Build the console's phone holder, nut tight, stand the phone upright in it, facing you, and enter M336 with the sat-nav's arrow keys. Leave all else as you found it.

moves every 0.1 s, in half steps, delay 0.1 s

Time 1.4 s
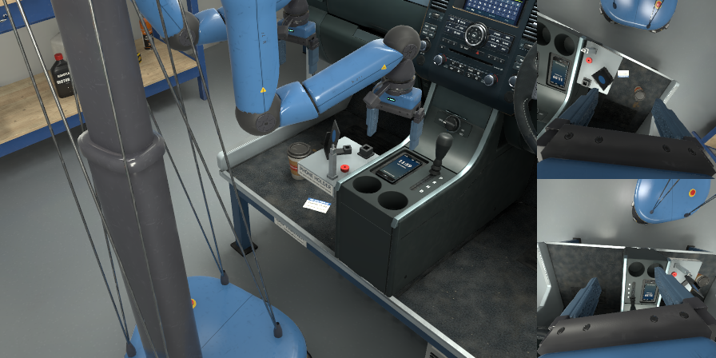C537 R562687529500600500419500559094e489650506 L512687623500600500419500559094e441641588

hold
B502502494
B506508480
B512515462
B516520449
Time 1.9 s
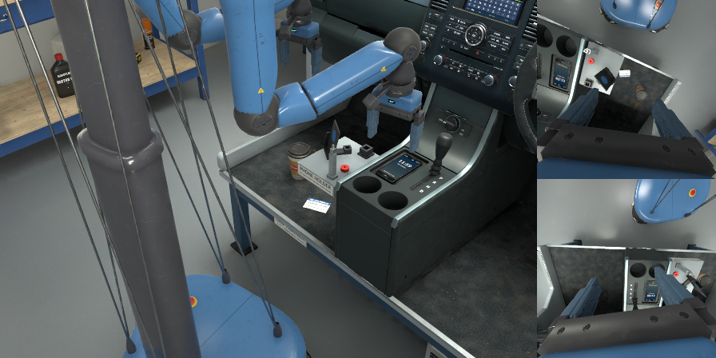C537 R562687524500600500423500564094e487650507 L517686621500600500423500564094e443641592

B519521443
B518520445
B515517455
B509511471
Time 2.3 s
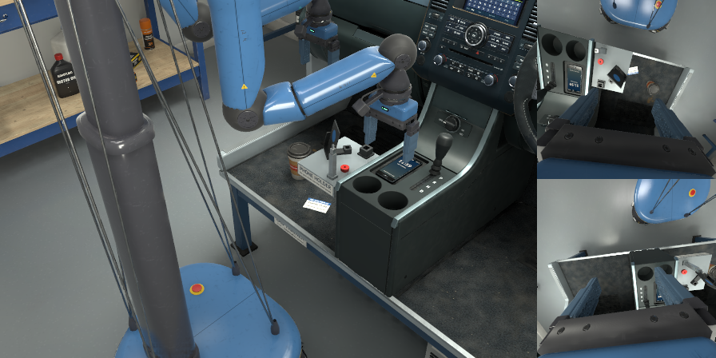C537 R558687517500600500434500575094e481650511 L529687620500600500434500575094e452641601

B503504488
hold
hold
hold
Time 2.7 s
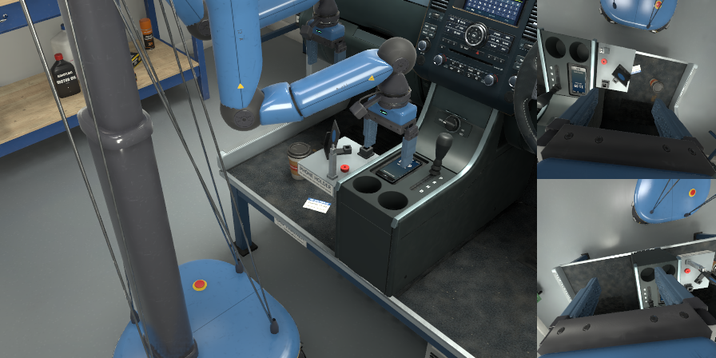C537 R557687515500600500436500577094e481650511 L531687618500600500436500577094e454641602

hold
hold
hold
R500506500e500508500 L500506500e500508500
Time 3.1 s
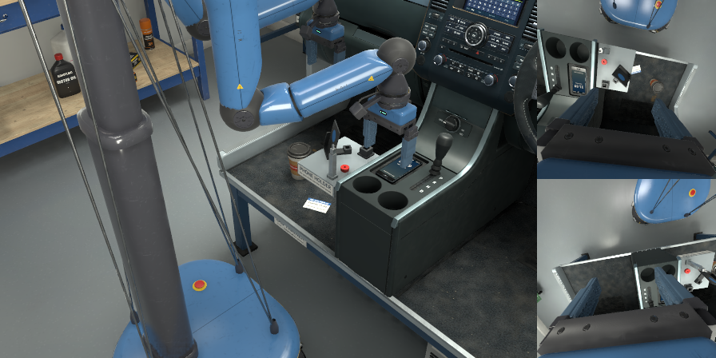C537 R557687515500600500436500577094e481650511 L531687619500600500436500577094e453641602

R499518498e500520500 L499518498e500520500
R499530498e500532500 L499530498e500532500
R500542500e500538500 L500540500e500538500
R500550500e498540500 L500550500e498540500
